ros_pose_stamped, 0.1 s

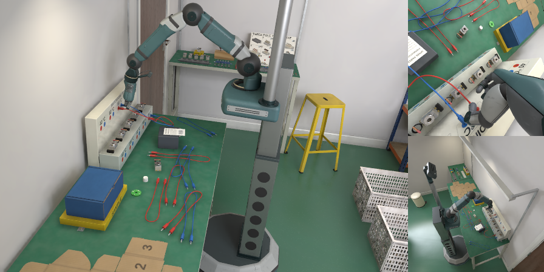R 635 44 1042, 30 -56 -77, -5 80 -60, 16, tips 17 25 107, 17 69 107, 6 43 74. Base. Camera -49 1718 1824, 15 -87 -47, -97 -21 8
pose: {position: {x: 0.6349, y: 0.0439, z: 1.0423}, orientation: {x: -0.071, y: 0.938, z: -0.311, w: 0.134}}
gripper: {position: 0.0159}
thumb: {thumb_x: 0.0172, thumb_y: 0.0252, thumb_z: 0.1065}
index: {index_x: 0.0173, index_y: 0.0688, index_z: 0.1075}
middle: {middle_x: 0.0064, middle_y: 0.0434, middle_z: 0.0742}
base: {forward: 0.0000, left: 0.0000, turn_left: 0.000}

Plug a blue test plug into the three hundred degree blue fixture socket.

pose: {position: {x: 0.5977, y: 0.0836, z: 1.0440}, orientation: {x: -0.035, y: 0.943, z: -0.299, w: 0.140}}
gripper: {position: 0.0161}
thumb: {thumb_x: 0.0172, thumb_y: 0.0250, thumb_z: 0.1065}
index: {index_x: 0.0173, index_y: 0.0689, index_z: 0.1075}
middle: {middle_x: 0.0065, middle_y: 0.0434, middle_z: 0.0743}
base: {forward: 0.0003, left: 0.0000, turn_left: 0.000}
